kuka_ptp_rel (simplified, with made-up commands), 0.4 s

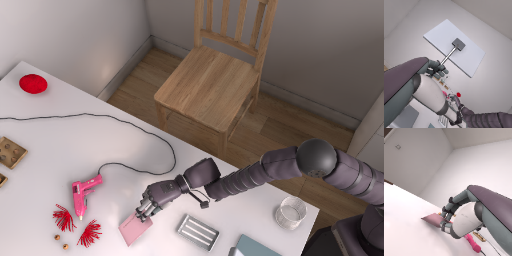R joints 5 42 -24 94 -46 -54 25, 802 -376 807, 73 18 -66, 64 16 75, 0, tips 14 31 140, 24 45 141, 6 47 141, -9 36 58, -23 35 52. L joints 6 0 -7 129 104 66 -68, 475 70 1021, 10 -100 -1, -95 -9 -31, 114, tips 15 24 137, 21 -109 141, 4 -109 141, -13 -110 136, -28 -111 118. Torso joints 313. Camera 693 5 1921, -9 -51 -86, -97 25 -4

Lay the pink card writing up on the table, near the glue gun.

R: PTP_REL {A1 -0.55, A2 -0.24, A3 -1.13, A4 0.85, A5 -3.64, A6 4.96, A7 2.44}
R: GRIP(16.9)
R: SET_thumb({thumb_x 0.0, thumb_y -3.4, thumb_z 0.0})
R: SET_index({index_x 0.0, index_y 9.2, index_z 0.0})
R: SET_middle({middle_x -0.3, middle_y 10.0, middle_z -0.4})
R: SET_ring({ring_x 0.0, ring_y -3.9, ring_z 9.8})
R: SET_little({little_x 1.2, little_y -3.4, little_z 8.8})
